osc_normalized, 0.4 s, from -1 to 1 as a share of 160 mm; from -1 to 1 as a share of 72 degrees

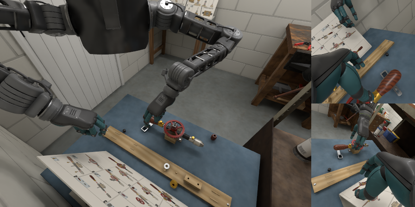R 486 -125 193, 0 0 -100, 18 98 0, 42, tips 15 18 124, 24 76 125, 6 76 125, -10 40 66. L 427 117 121, -2 -1 -100, -48 88 0, 74, tips 15 -3 124, 24 -90 125, 6 -93 125, -10 -40 66. Base. Camera 785 28 614, -66 16 -73, 23 97 1

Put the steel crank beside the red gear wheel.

[0.000, 0.000, 0.000, 0.000, 0.000, 0.000, 0.12, 0.000, 0.000, 0.000, 0.000, 0.000, 0.000, 0.000, 0.000, 0.000, 0.000, 0.000, 0.000, -0.075, -0.146, -0.071, 0.002, -0.002, -0.377, -0.05, 0.000, -0.030, -0.001, -0.001, 0.043, 0.004, 0.000, 0.054, 0.001, 0.000, 0.000, 0.000, 0.000, 0.000, 0.000]
